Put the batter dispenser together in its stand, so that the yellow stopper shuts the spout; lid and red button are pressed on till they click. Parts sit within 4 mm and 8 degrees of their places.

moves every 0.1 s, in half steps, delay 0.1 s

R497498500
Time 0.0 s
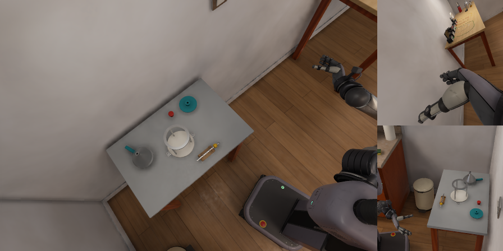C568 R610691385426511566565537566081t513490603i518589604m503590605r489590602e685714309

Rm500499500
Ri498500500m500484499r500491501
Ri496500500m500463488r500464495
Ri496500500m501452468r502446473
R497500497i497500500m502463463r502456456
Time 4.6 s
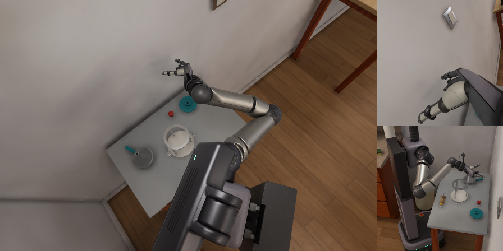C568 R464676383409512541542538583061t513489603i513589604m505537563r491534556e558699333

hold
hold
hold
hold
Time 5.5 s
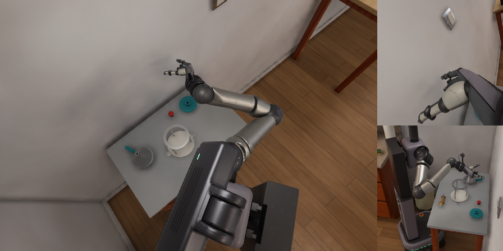C568 R464676382409511541542538583061t513489603i513589604m505537563r491534556e558699333

R465502492480496520500e487478519
R453504488472496526500e486470526
R441508485462496533500e478466534
R430512481454496539500e474462538
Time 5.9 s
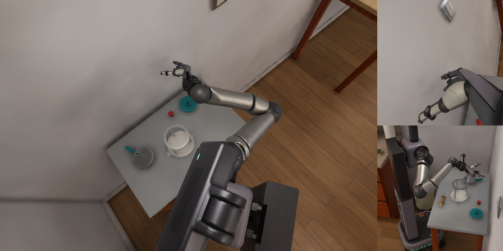C568 R459677381408505538535551578061t513489603i513589604m505537563r491534556e556695337

R421516476442498542500e465458544
R413524469432500544500e460454547
R407532461424502546500e449452547
R402540454412508544500e444454550
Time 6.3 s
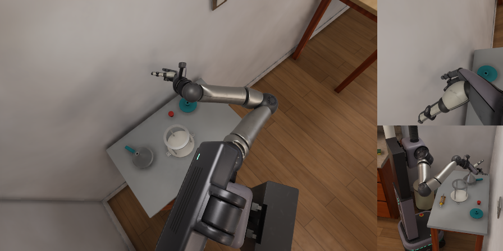C568 R449679379407497537522575562061t513489603i513589604m505537563r491534556e551690342

R400550444404512541500e432452548
R398560434396518536500e427454548
R400570425389524531500e418454546
R405578411384530524500
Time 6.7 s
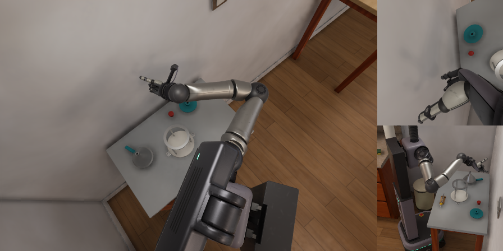C568 R432687370411496545501599510061t513489603i513589604m505537563r491534556e538681352

R411584400379536515500
R419586390380540506500
R427588382380544497500
R437588375383548489500
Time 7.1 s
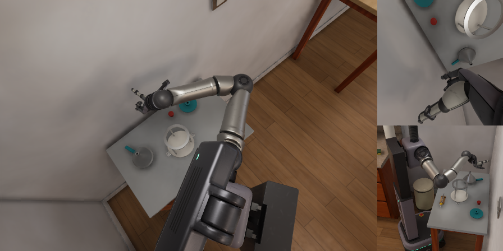C568 R418701355420522556489586450061t513489603i513589604m505537563r491534556e523676357

R448584370388550481500e403492513
R457578368394552475500e405500508
R467570370403550470500
R475562373411548468500
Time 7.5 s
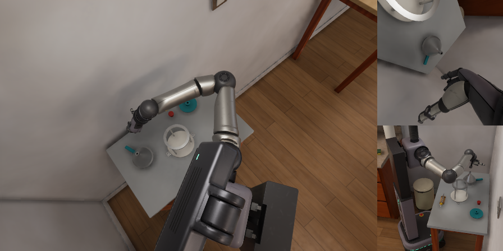C568 R410716335439562550476545414061t513489603i513589604m505537563r491534556e508675358

R481552381421546466500
R486544392430540466500
R491534407442536469500
R495528421453530473500
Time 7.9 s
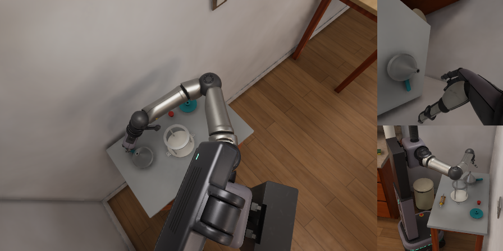C568 R408724319460586532461515409061t513489603i513589604m505537563r491534556e499676358

R499520439466522478500
R500512456476516485500
R499506474
R500502487493504494500
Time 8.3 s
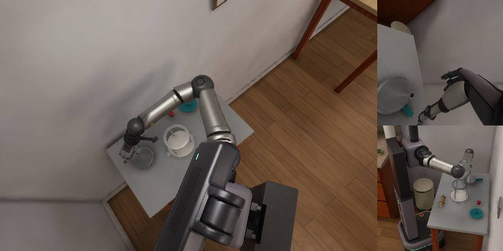C568 R408729307476596515449501414061t513489603i513589604m505537563r491534556e492677357

hold
hold
R499498498500500500500
hold
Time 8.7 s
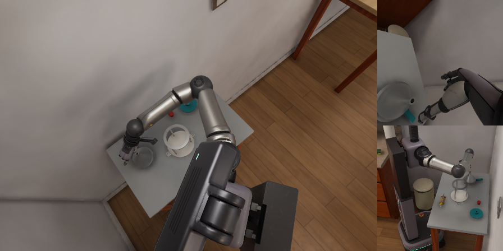C568 R408729306478597513448500415061t513489603i513589604m505537563r491534556e492677357

hold
hold
hold
R500498496
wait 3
R487508510
R471518524
R448532546e474522492
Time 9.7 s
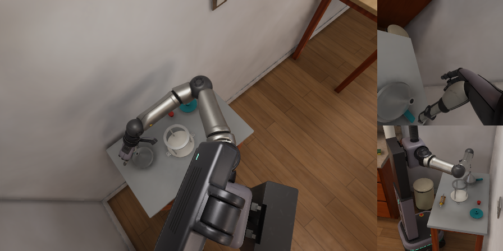C568 R407729307478597514448500415061t513489603i513589604m505537563r491534556e491677356

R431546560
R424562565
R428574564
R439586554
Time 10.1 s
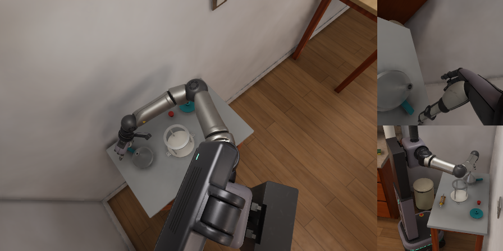C568 R398735314478597513448500415061t513489603i513589604m505537563r491534556e486680355

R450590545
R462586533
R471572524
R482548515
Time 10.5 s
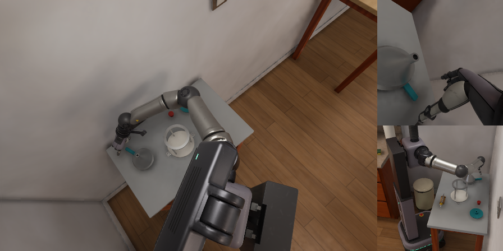C568 R389750323478597513448500415061t513489603i513589604m505537563r491534556e478688350

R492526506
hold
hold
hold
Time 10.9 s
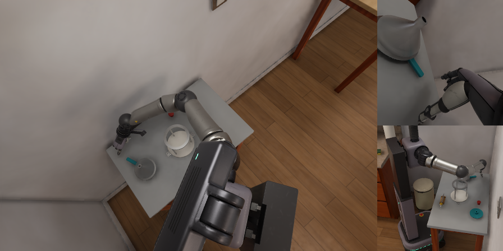C568 R387755324478597513448500415061t513489603i513589604m505537563r491534556e476690349

hold
R505496478
R512494453500498500500
R520494418500494500500
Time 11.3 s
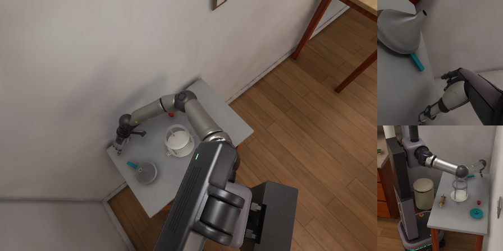C568 R387755322478597513448500415061t513489603i513589604m505537563r491534556e476689349

R525496394500492500500
R525498394501490502500
R522502409
R514502439500494500500
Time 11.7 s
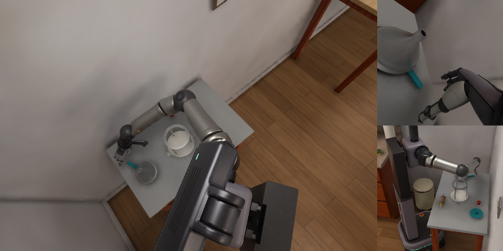C568 R391755309477597513451500413061t513489603i513589604m505537563r491534556e475688349

hold
R504500485
hold
hold
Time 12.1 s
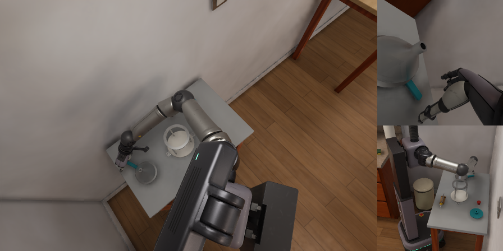C568 R392755303477597512453500412061t513489603i513589604m505537563r491534556e474687348

hold
R497520499t500508501i500492501
R494542501t500512501i500489501
R493564503t500513501i500486501
R490570502t500512500i500487500
